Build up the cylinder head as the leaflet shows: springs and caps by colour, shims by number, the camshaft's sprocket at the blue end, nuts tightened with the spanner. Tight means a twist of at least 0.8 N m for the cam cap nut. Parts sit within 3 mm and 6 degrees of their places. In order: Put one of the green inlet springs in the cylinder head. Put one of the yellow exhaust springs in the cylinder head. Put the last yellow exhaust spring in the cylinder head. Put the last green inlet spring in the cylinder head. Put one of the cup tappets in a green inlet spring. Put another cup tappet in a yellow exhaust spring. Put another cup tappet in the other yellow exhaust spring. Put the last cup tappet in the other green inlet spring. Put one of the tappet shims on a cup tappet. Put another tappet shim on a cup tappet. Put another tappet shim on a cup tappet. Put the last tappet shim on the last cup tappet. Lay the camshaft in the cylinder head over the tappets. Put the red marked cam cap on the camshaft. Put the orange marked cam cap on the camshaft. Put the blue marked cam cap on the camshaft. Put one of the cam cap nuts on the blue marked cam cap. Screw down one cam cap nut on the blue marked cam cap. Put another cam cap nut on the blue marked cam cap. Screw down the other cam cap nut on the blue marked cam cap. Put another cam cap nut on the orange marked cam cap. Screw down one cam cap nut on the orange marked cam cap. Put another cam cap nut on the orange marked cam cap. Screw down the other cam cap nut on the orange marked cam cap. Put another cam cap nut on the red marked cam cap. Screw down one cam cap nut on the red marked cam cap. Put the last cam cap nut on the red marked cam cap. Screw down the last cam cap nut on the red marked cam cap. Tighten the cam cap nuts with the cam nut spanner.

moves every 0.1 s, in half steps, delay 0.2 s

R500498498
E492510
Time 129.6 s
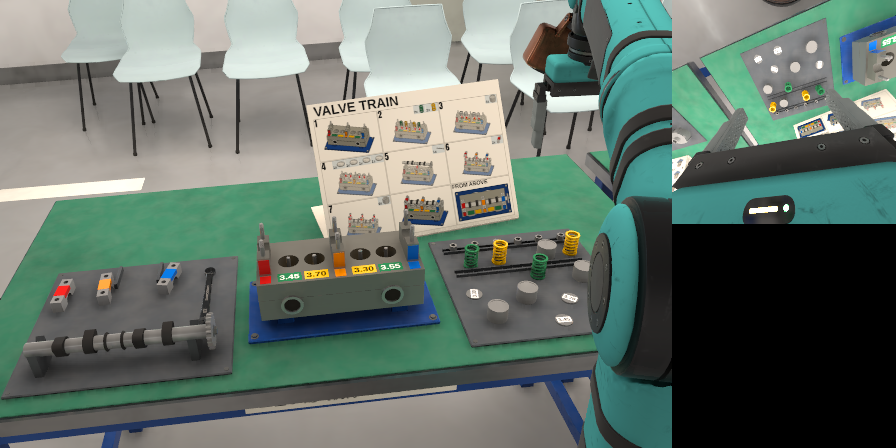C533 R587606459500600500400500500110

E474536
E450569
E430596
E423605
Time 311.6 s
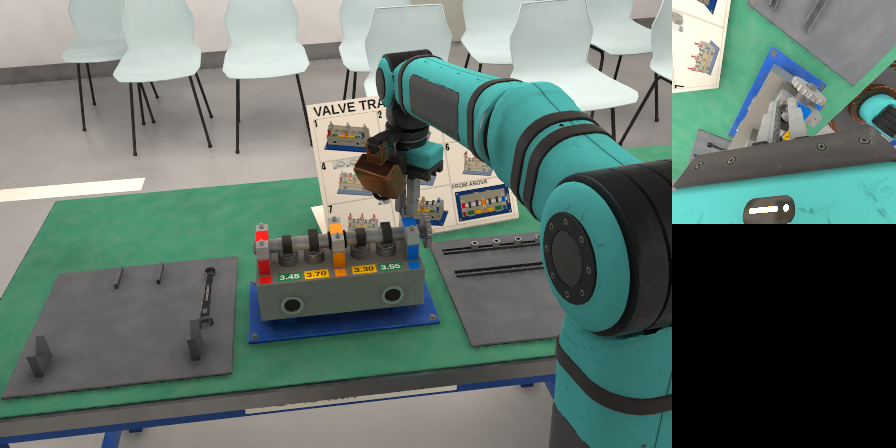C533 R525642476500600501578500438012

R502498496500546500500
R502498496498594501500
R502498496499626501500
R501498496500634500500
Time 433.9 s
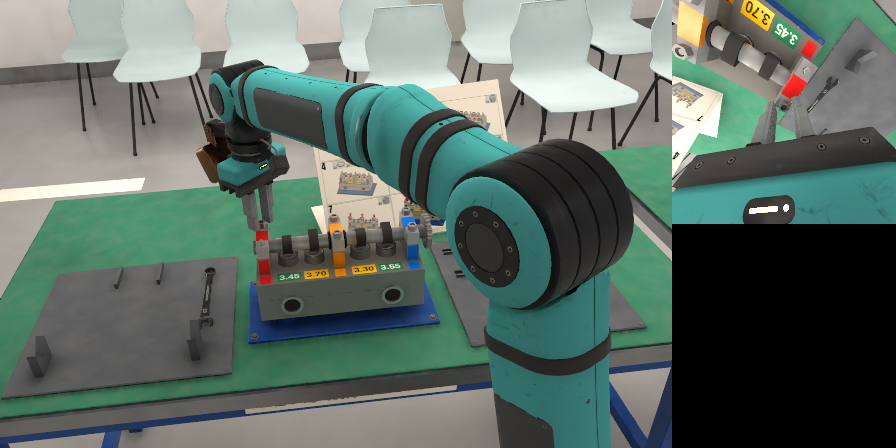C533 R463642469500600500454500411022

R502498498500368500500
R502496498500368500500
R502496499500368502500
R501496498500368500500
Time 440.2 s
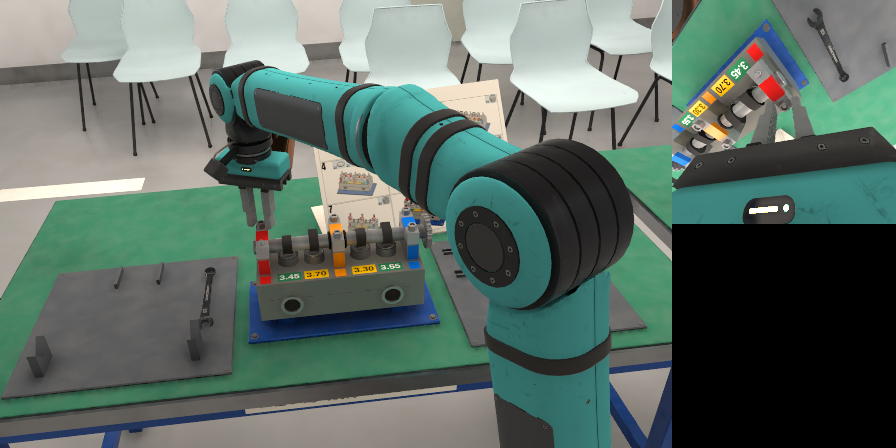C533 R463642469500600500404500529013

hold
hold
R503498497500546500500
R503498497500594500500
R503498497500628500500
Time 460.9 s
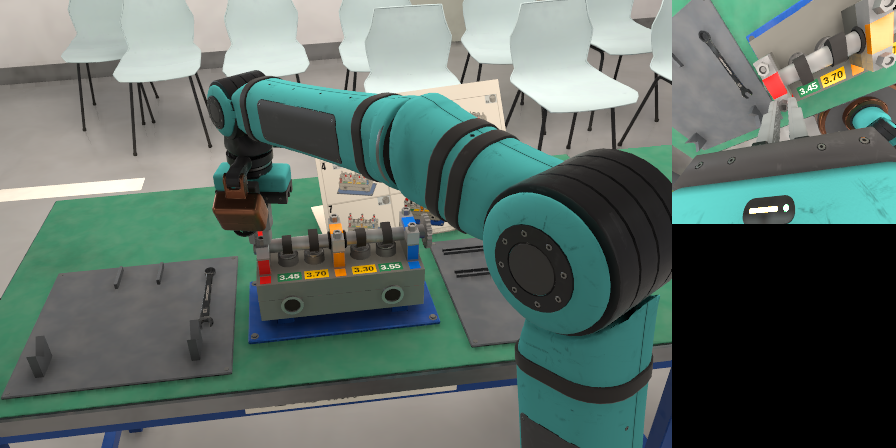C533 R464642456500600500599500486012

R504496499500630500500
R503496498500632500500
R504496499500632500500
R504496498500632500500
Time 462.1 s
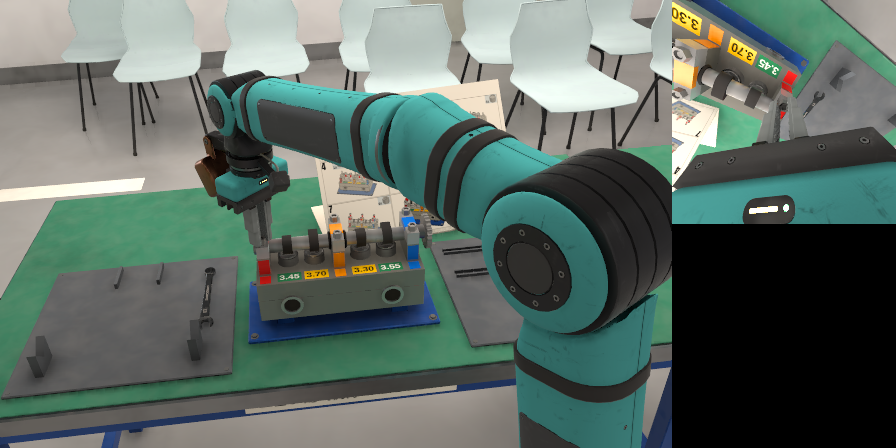C533 R464642456500600500420500440012

R503496497499632497500
R505496497498632498500
R504496498500630498500
R503496497500630500500
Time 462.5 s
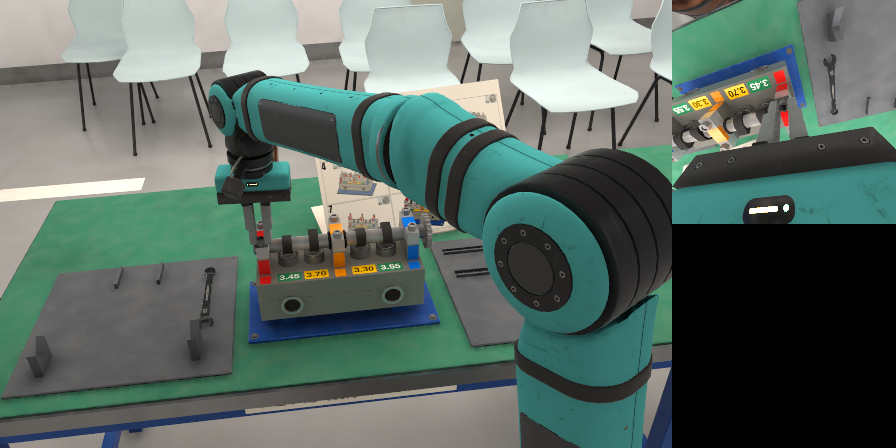C533 R464642456499600500401500517012

R503496496500630500500
R503496498500632500500
R503496497498632499500
R504496497498632499500
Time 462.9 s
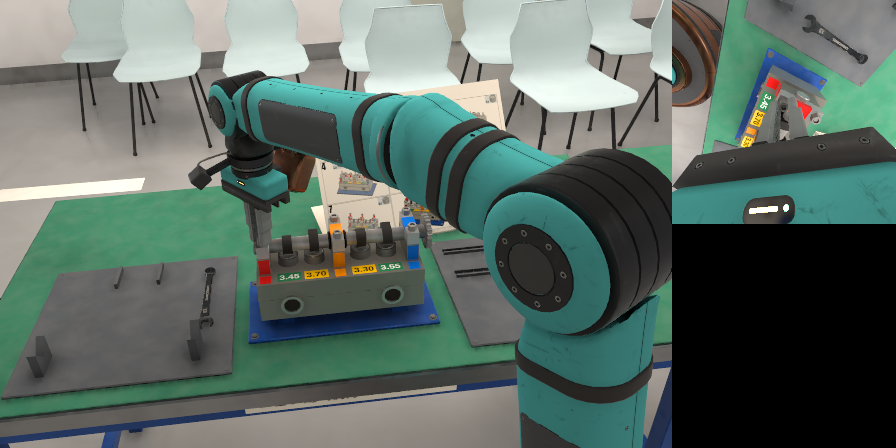C533 R464642456499600500444499583012

R503496497498630499500
R504496498500630500500
R504496498500630500500
R503496497500602500500
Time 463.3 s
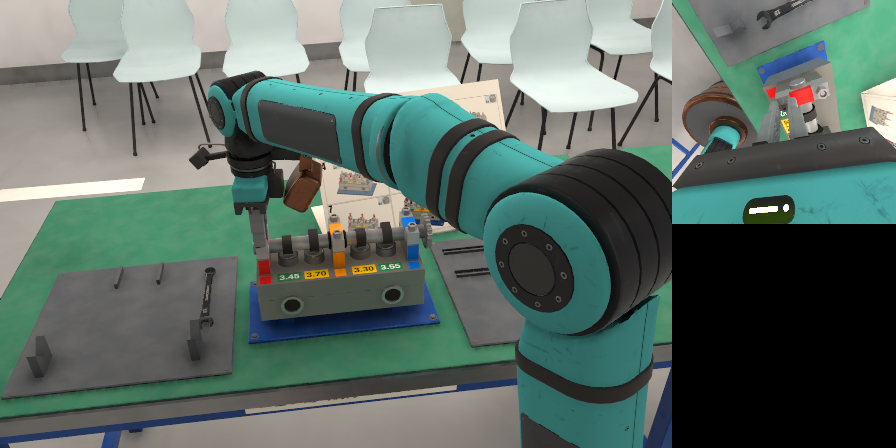C533 R464642456500600500522500598012

R503496498498558501500
hold
hold
hold
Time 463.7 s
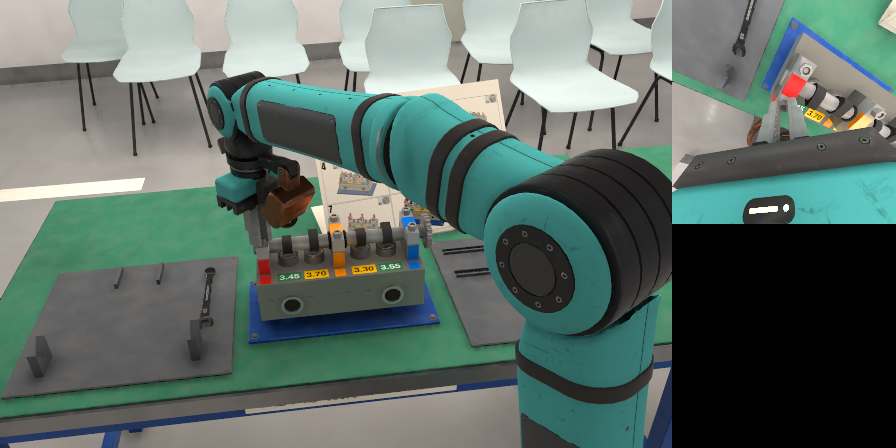C533 R464642456500600500570500571012

R501498499
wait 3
R501498499500500500510
hold
hold
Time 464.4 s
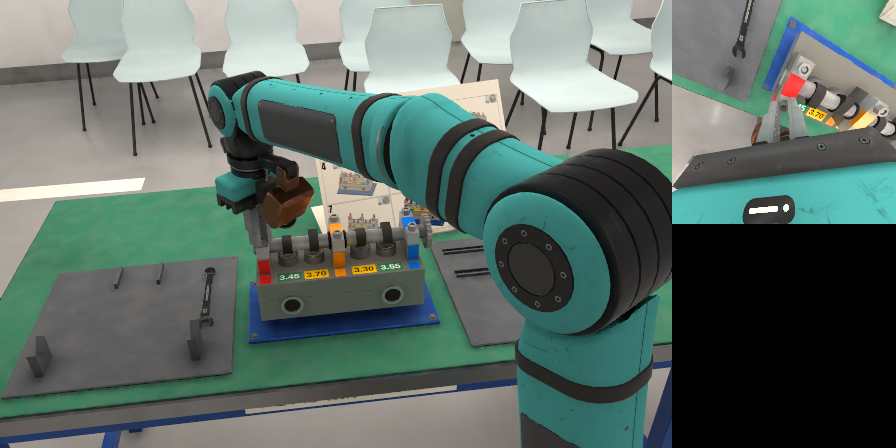C533 R464642456499600500570500571014

R503496497
R503496497500496500500
R503496497501460499500
R503496497501414499500
R503496497500380500500
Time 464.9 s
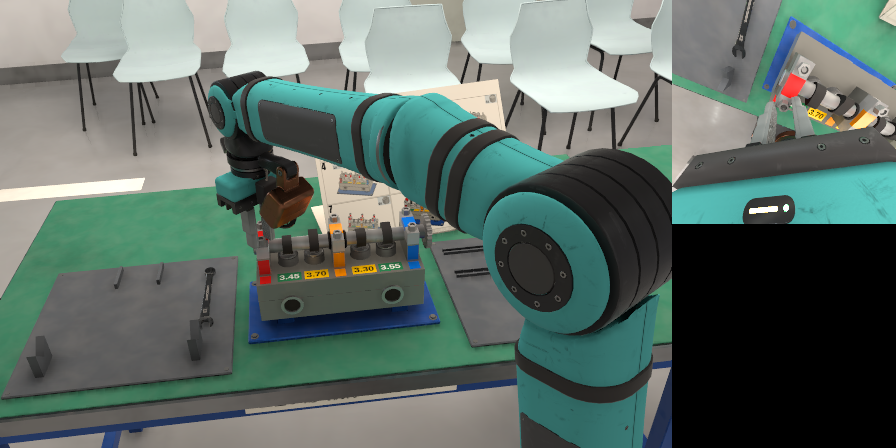C533 R464642456500600500569500572022

R503496498500370500500
R502498499500368500500
R502498498500368500500
R502498498500366500500
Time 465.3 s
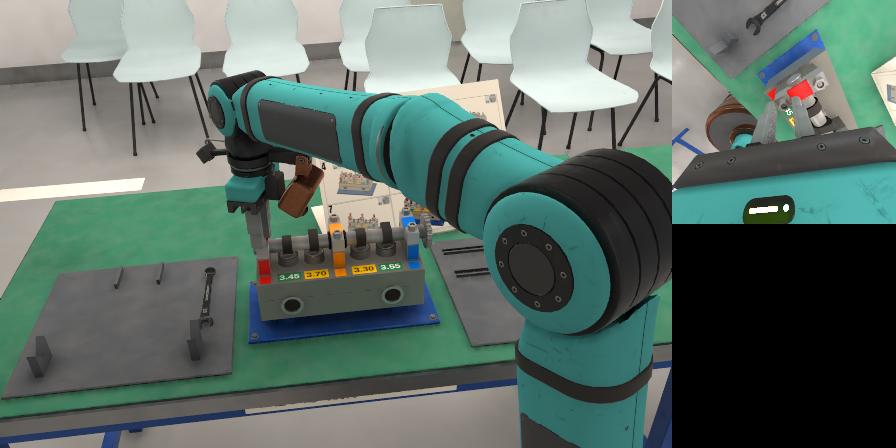C533 R464642456500600500505500600022

R502496499500366500500
R501496498502368501500
R503496497502368501500
R502498496501368502500
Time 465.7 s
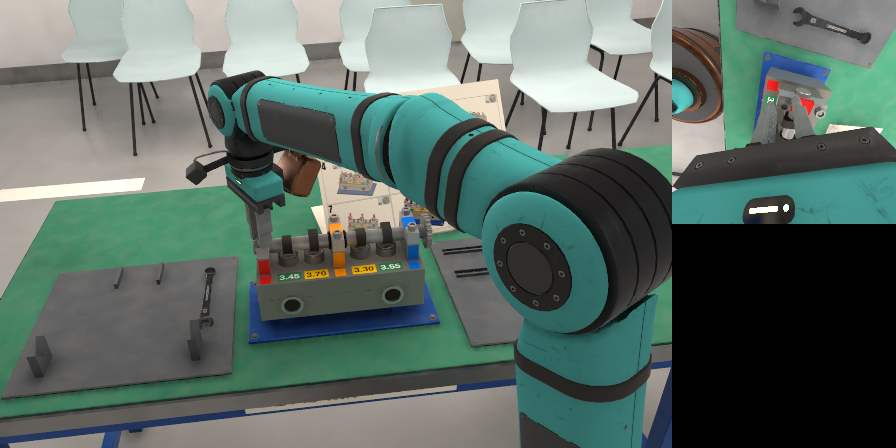C533 R464642456500600499429501571022

R504498498500368500500
R502498499500368500500
R502496498500368500500
R502496498500368500500
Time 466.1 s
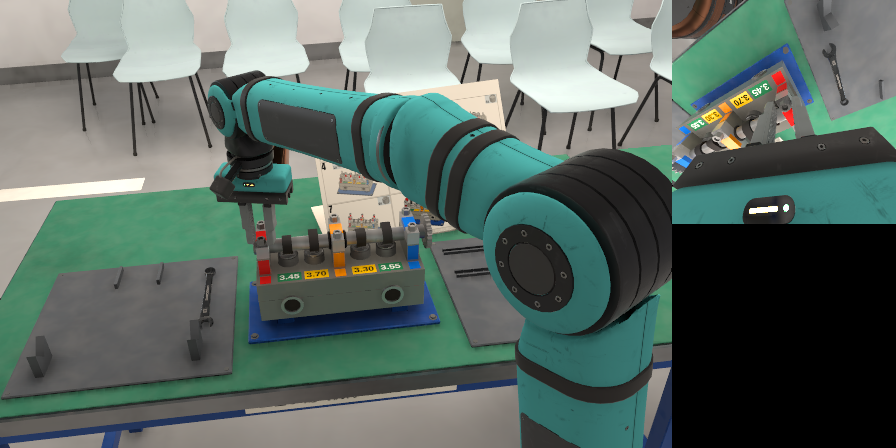C533 R464642456500600500400500496022

R503496497500368500500
R501498498500366500500
R501498499499366501500
R502498499498368501500
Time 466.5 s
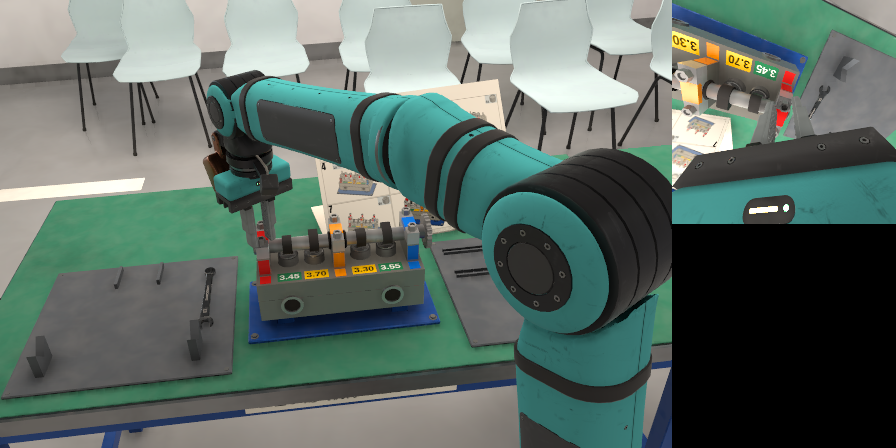C533 R464642456501600500436500424022

R504498499500368500500
R502496498500368500500
R502496498500368500500
R502496499500368500500
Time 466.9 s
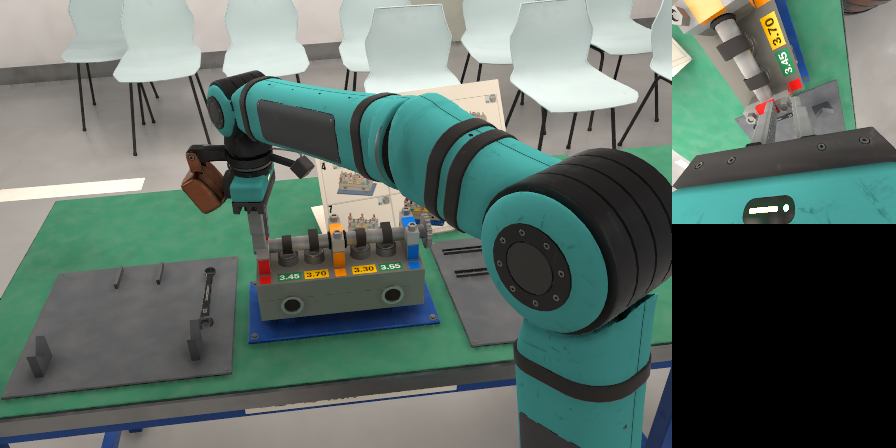C533 R465642456501600500513500401022

R503498499500368500500
R501498498500368500500
R502498499500400500500
R501498497500444500478
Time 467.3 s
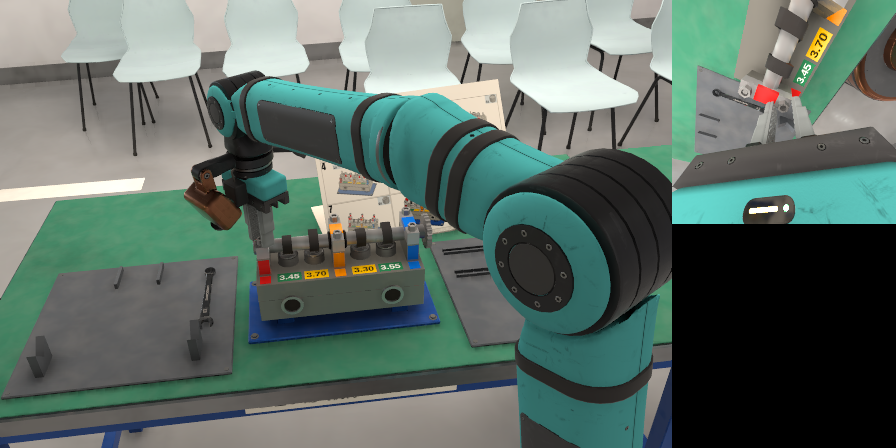C533 R465642456500600500582500443022

R501496497
hold
hold
hold
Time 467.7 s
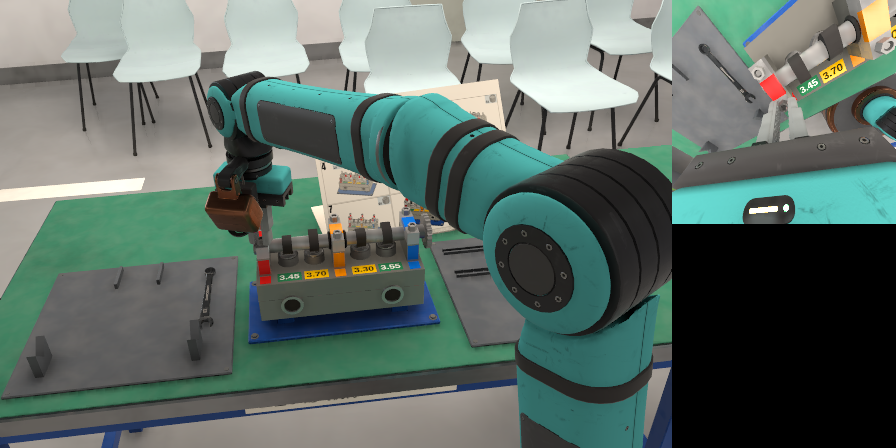C533 R464642456500600501597500475012

hold
R503496497498548501500
R503496497498594501500
R503496497500626500500
R504496498500632500500
R503496497500634500500
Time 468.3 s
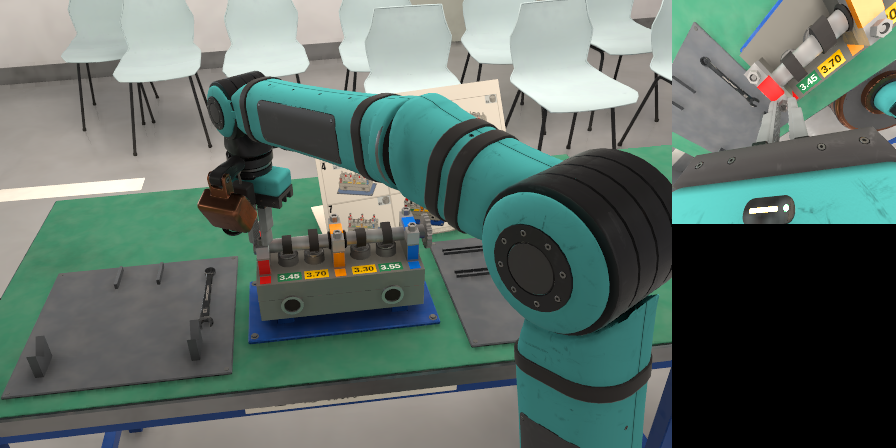C533 R464642456500600500583500444012

R504496498500636500500
R504496497500636500500
R505496497500636500500
R504496498500634500500
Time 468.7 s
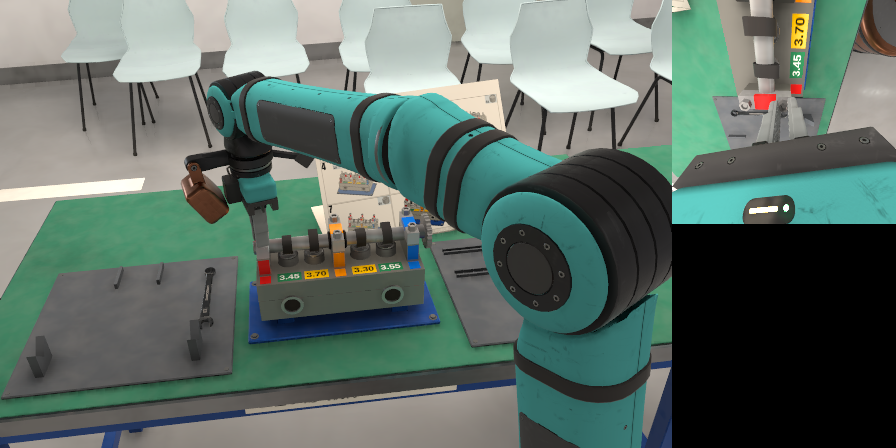C533 R464642456500600500514500401012

R504496497500634500500
R503496497500634500500
R503496498500636500500
R503496497500636500500
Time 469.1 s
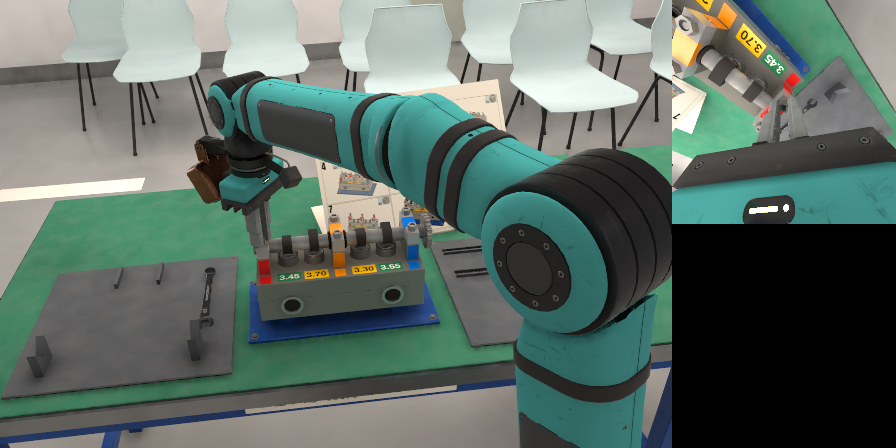C533 R464642456500600500437499423012

R504496498500634500500
R503496497501634498500
R505496497500634498500
R504496498500636498500
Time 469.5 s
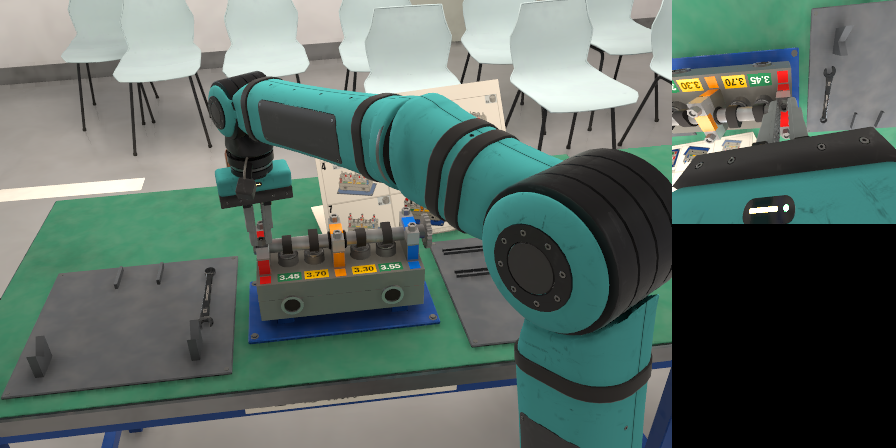C533 R464642456499600500400499495012

R503496497500636500500
R504496498499634498500
R503496497499634498500
R504496498498634499500
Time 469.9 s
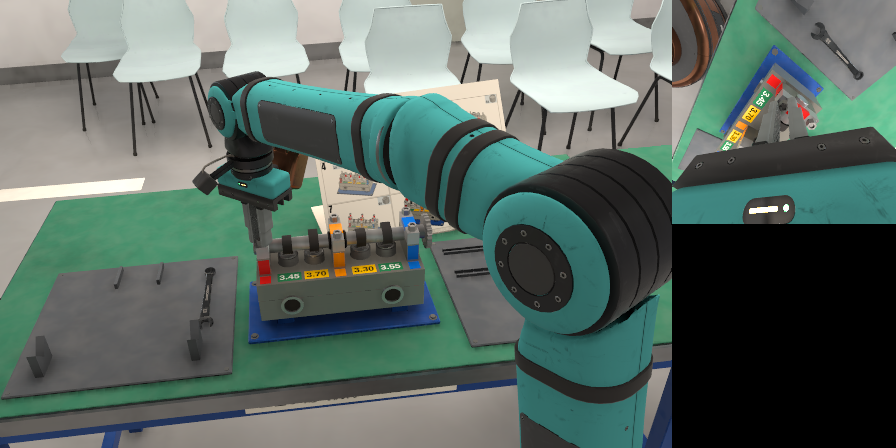C533 R464642456499600500429499570012

R504496497500636500500
R505496497500636500500
R504496498500634500500
R504496497500632500500
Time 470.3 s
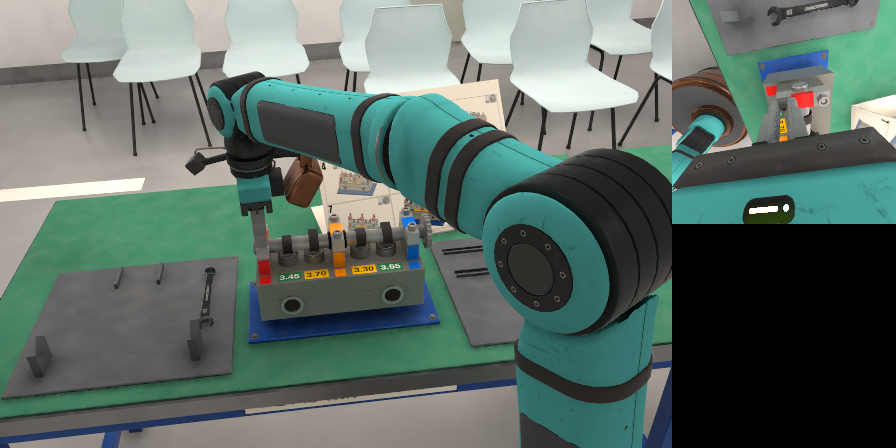C533 R464642456500600500504500600012

R503496497500598500500
hold
hold
R504496499500504500500
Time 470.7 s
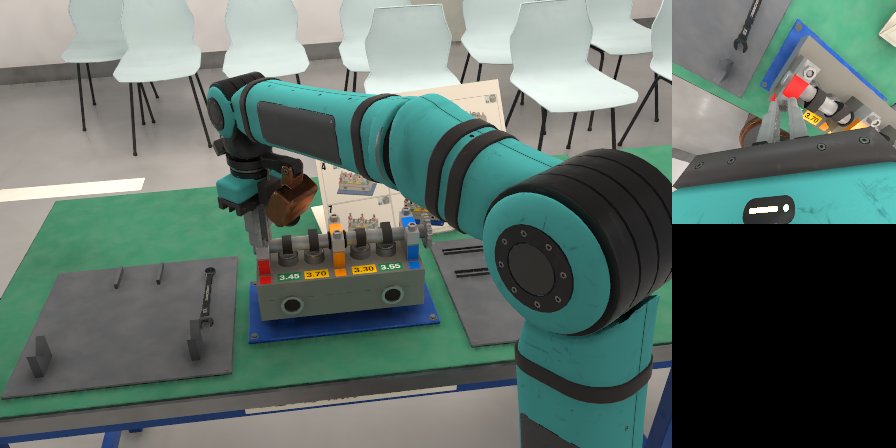C533 R464642456500600501568500573012

hold
R501498499500500500500
hold
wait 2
R501498499500500500510
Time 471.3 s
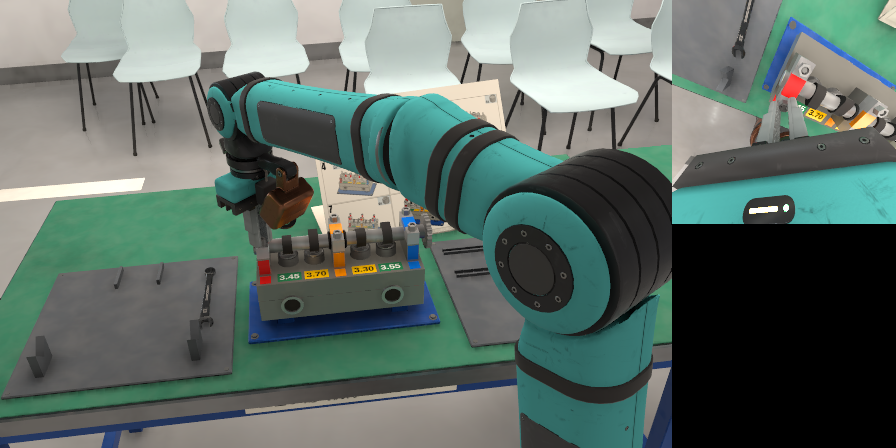C533 R464642456500600501570500572012

hold
hold
R503496497500474500500
R504496496500432500500
R504496496500394500500
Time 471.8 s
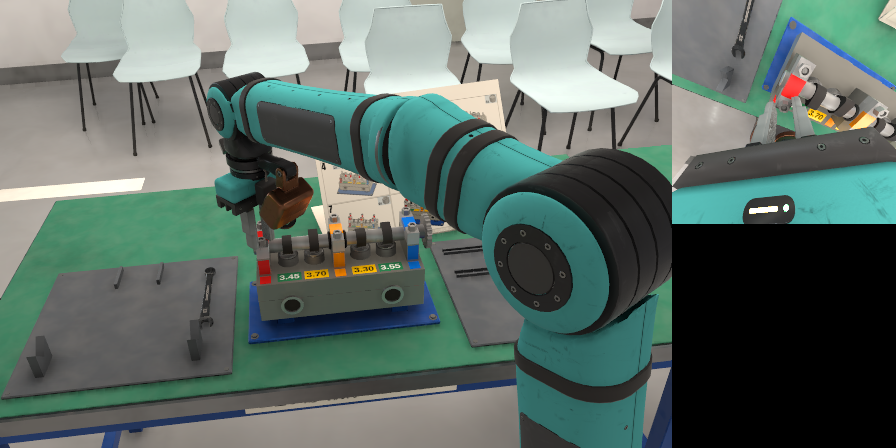C533 R464642456500600500569500572022

R503496498500374500500
R502496499500368500500
R501496498500366500500
R502498498500366500500
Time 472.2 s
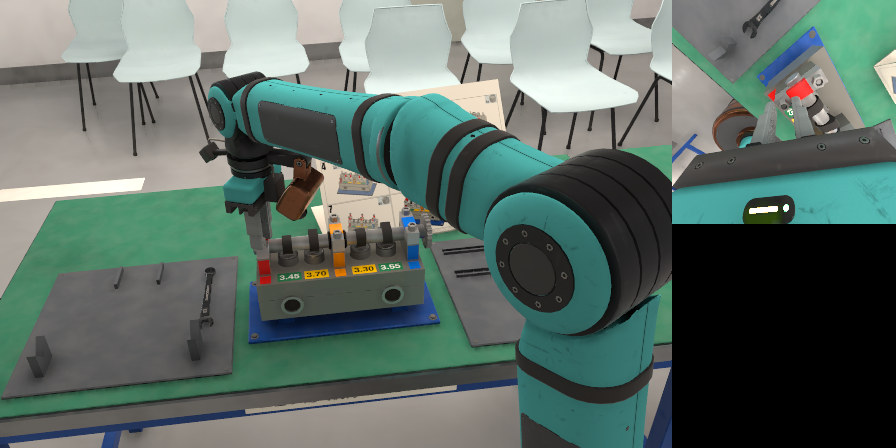C533 R464642456500600500512500599022

R503498496500366500500
R503498499500366500500
R501496498502366501500
R501496499501392501500
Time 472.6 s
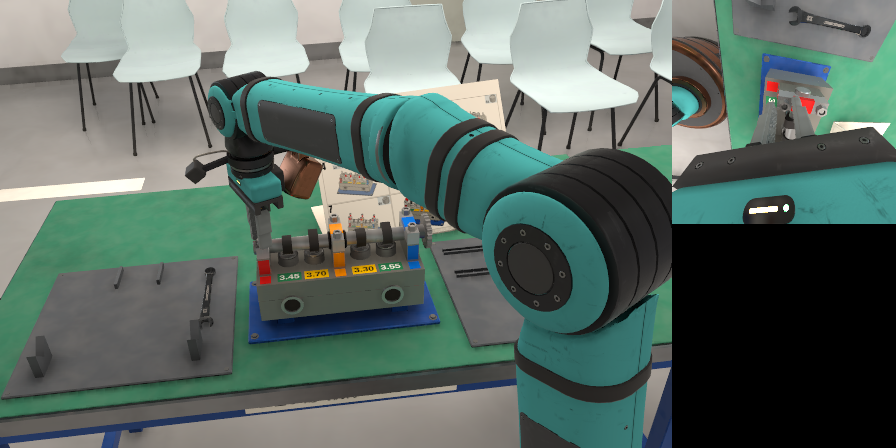C533 R464642456500600499434500576022

R502496496501436502500
R503498497500476500478
hold
hold
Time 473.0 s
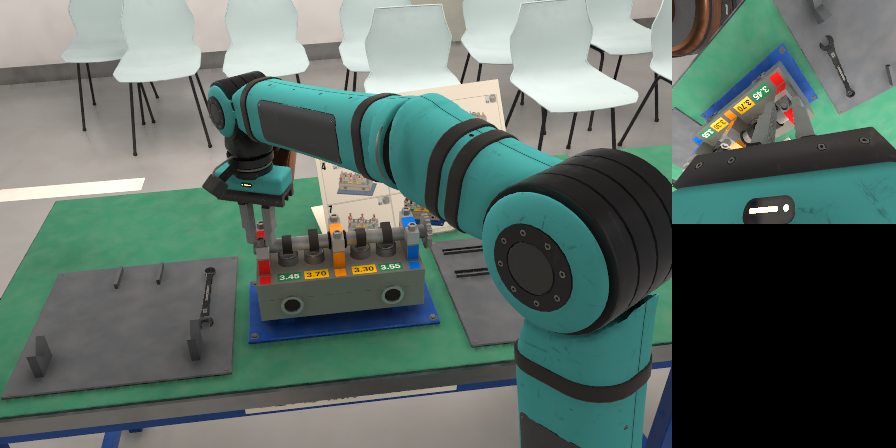C533 R464642456500600500403500526022

hold
hold
hold
R503498497500548500500
R504498499500594500500
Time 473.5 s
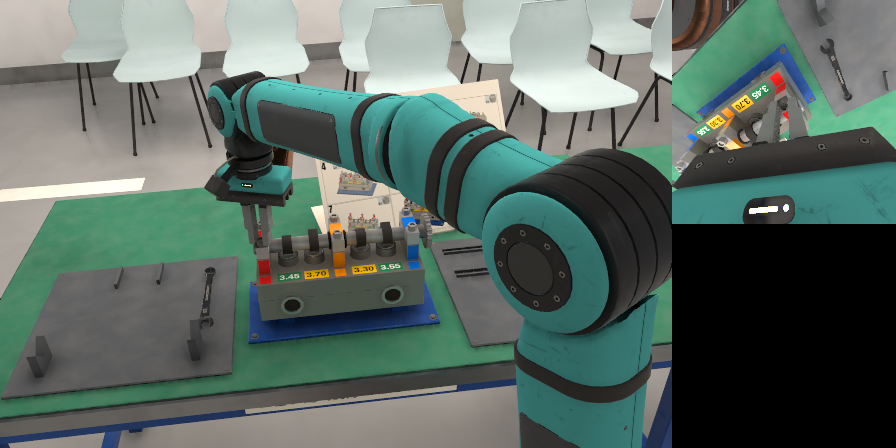C533 R464642456500600500403500525012

R504498499500628500500
R504498498499634498500
R504498499499636498500
R504498498498636499500
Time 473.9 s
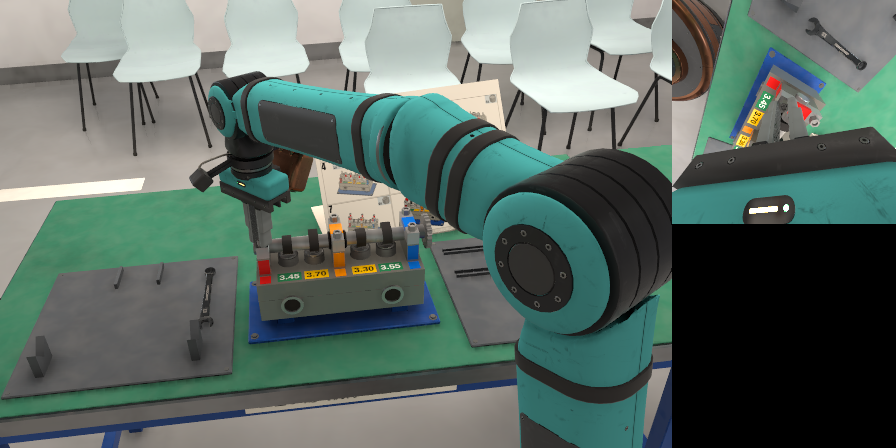C533 R464642456499600500439499579012

R504498497500636500500
R505498497500636498500
R504498498498636498500
R506498497498628500500
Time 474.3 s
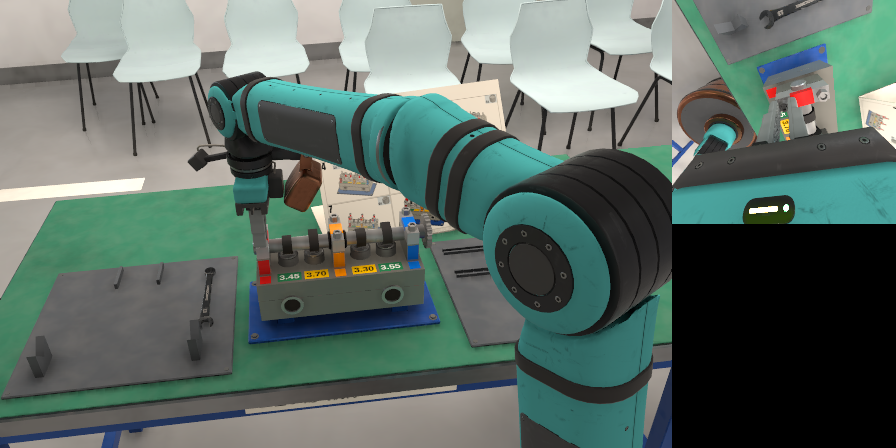C533 R464642456499600501518499598012

R505498496498588501500
R505498497500544500500
hold
R501498499500494500500
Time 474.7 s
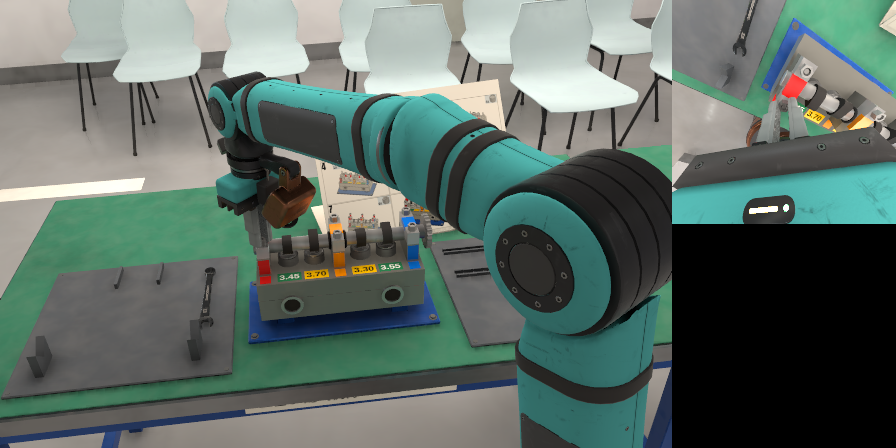C533 R464642456499600500569500572013

hold
hold
hold
hold
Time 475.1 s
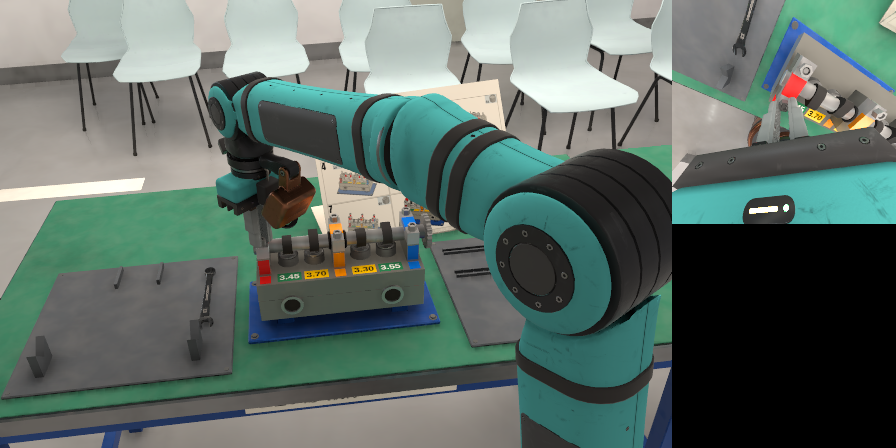C533 R464642456499600500567500574013

R501498499500502500511
hold
hold
R503496497
hold
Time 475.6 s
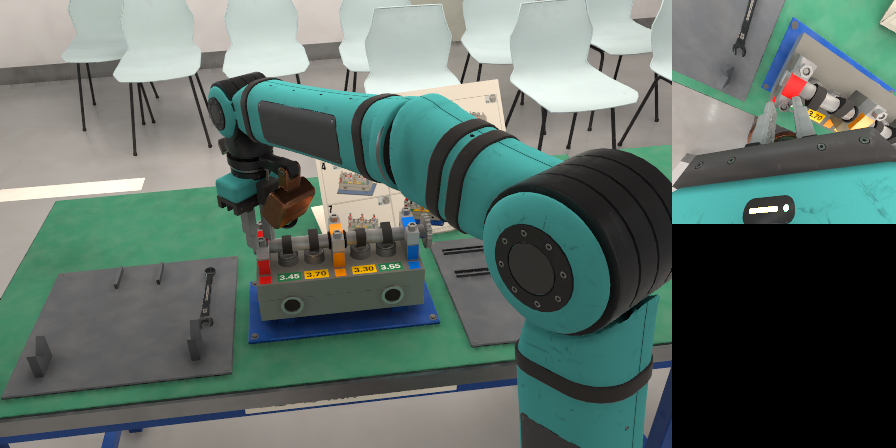C533 R464642456499600500568500574024

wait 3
R499478499500498500500
R497460500500490500500
R487458504500456500500
R478470509500418500500
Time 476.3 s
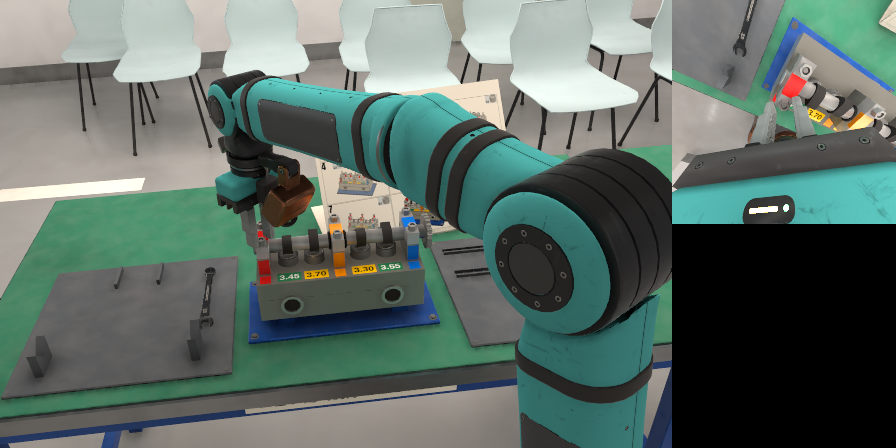C533 R464639456500600500566500575024

R469488512500390500500
R467500514500382500500
R465510514500380500500
R465514513502378500506
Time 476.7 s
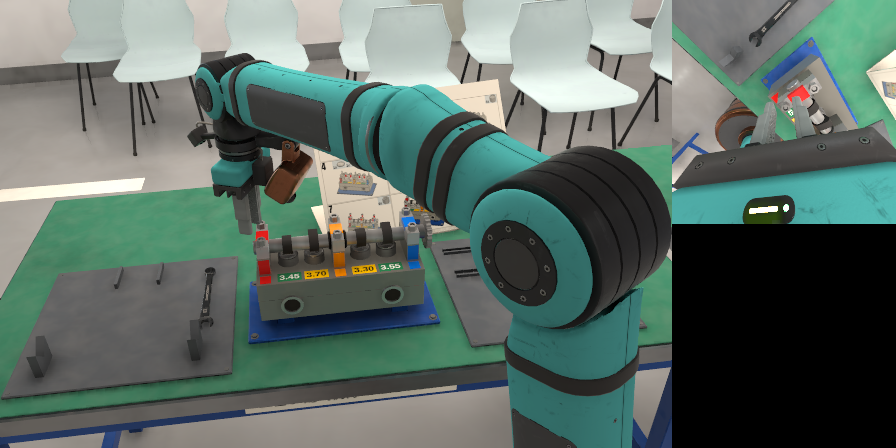C533 R459636458500600500514500599024

R465516512502378500500
R468518513502378500500
R468518512500380500500
R469518512499380502500
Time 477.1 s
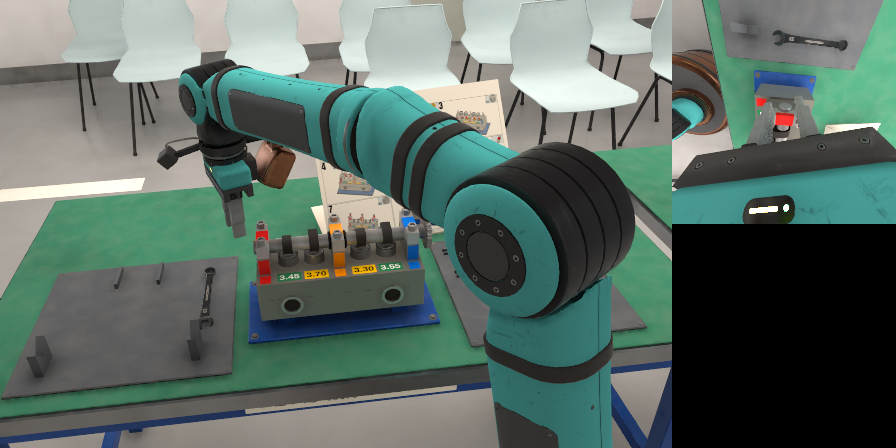C533 R452640461500600500442500581030

R470520512500378500500
R470522512501378502500
R471524509501378502500
R471526509500380502500
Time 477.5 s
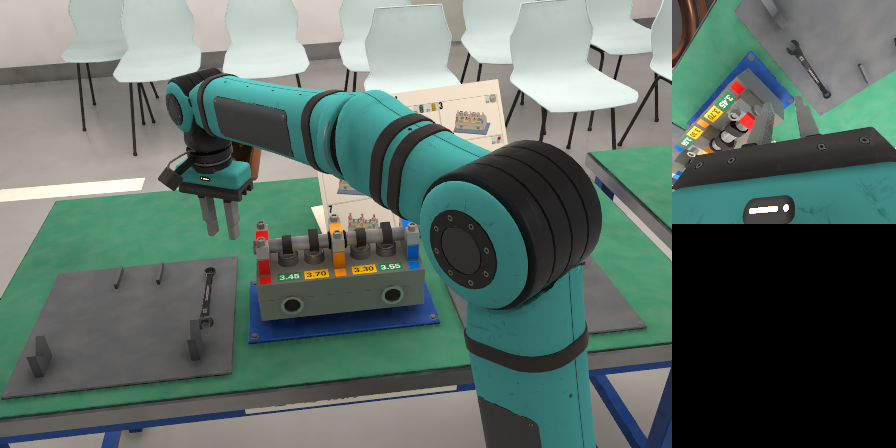C533 R446644464501600500402501518030

R474526510500380500500
R475526511500380500500
R477528510500378500500
R477530509499378502500
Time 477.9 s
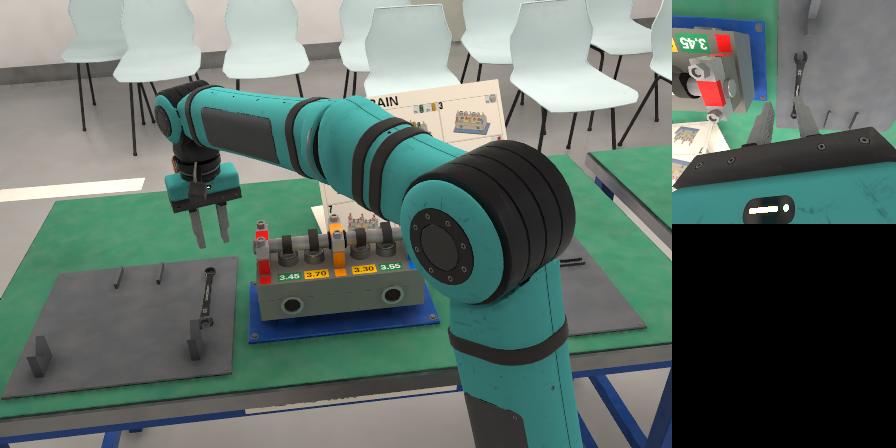C533 R441649466501600500416501446030

R479530508500378503500
R480532507501380502500
R481534506500380500500
R483534506500378500500
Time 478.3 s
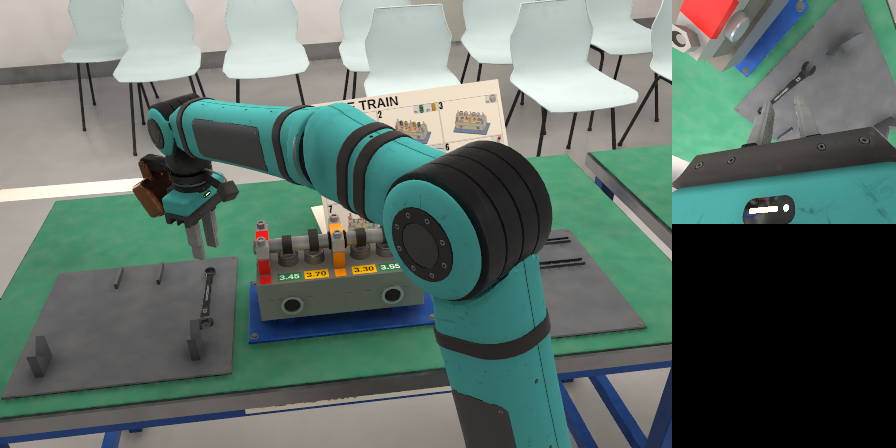C533 R437655468500600500477500403030

R486536505500378500500
R489536504500378500500
R490538503500380500500
R492538502500380500500
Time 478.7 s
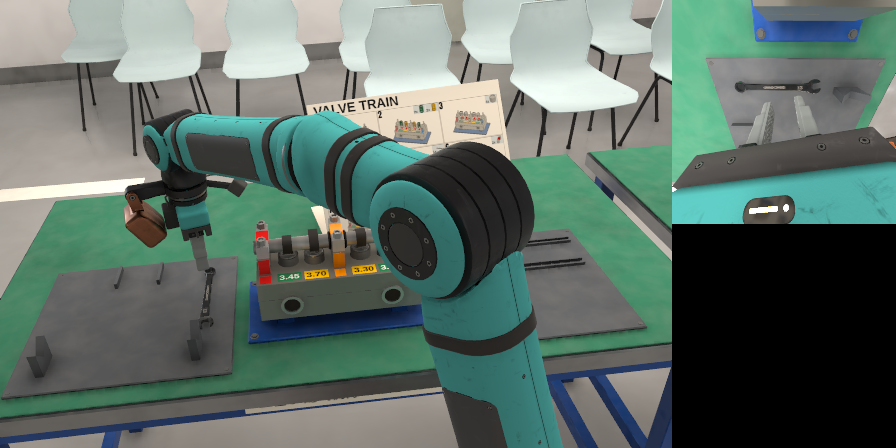C533 R434662469501600500550500414030

R495538503500380500500
R497538500500382500500
R498536501500400500500
R499530498500426500500
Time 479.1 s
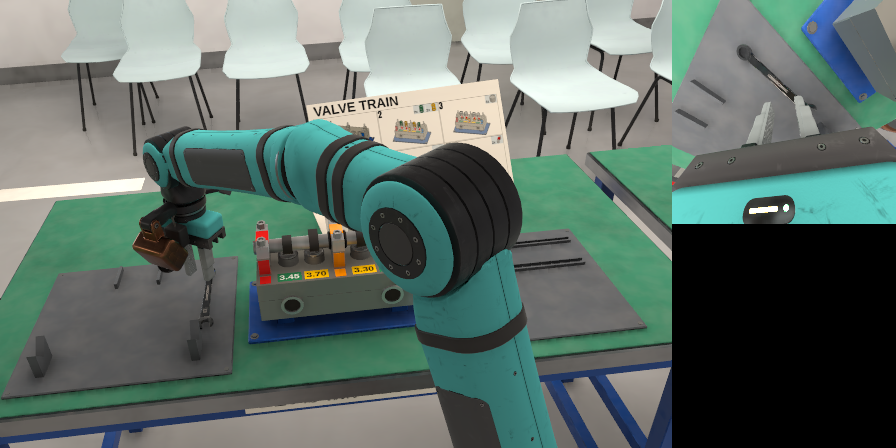C533 R432670470500600501596500471030

R500518500500458500500
hold
hold
R502496498500500500500
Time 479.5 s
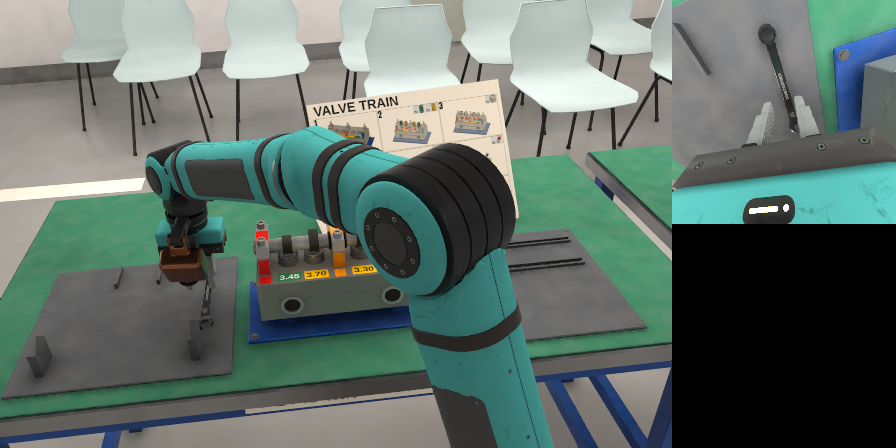C533 R432674470500600500600500505030

hold
E500498
E500483
E500461
E500444
E500446
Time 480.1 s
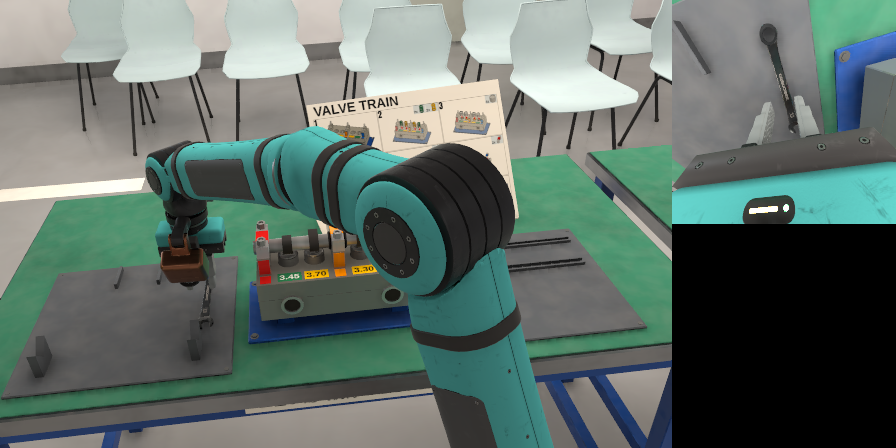C533 R432674470500600500600500505030

hold
hold
hold
hold
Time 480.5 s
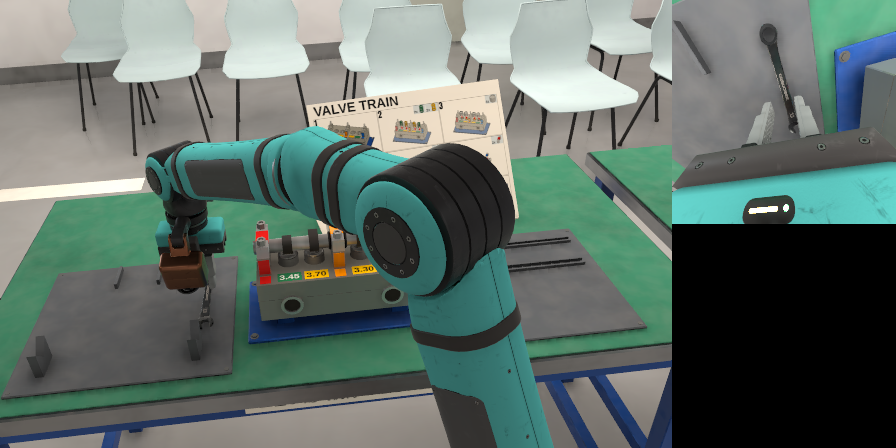C533 R432674470500600500600500505030

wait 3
R504506498500496500500
R506516500500494500500
R508528500500494500500
R506532500
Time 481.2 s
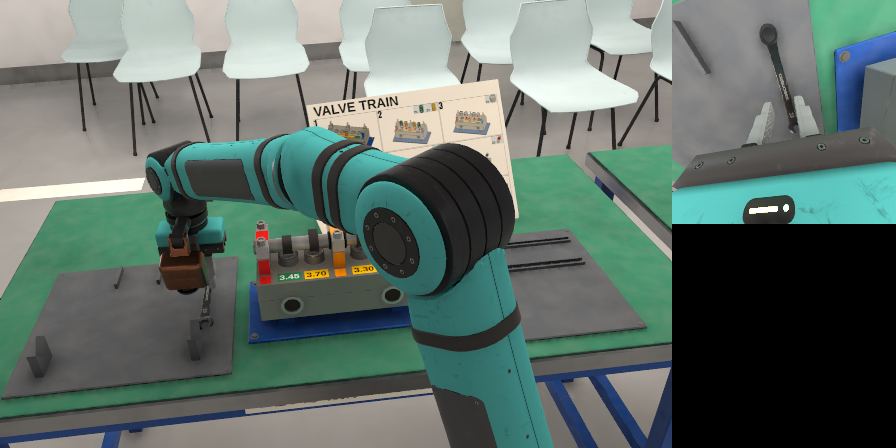C533 R432675470500600500600500507030

R504530500
R502522500
R502512498
hold
